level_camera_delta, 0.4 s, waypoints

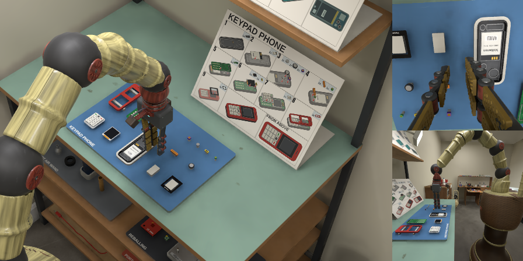R -66 1437 1161, 0 100 0, -73 0 68, 25. Camera 1502, 3 76 65, 100 -3 0

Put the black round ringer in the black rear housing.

R594509471500501500500
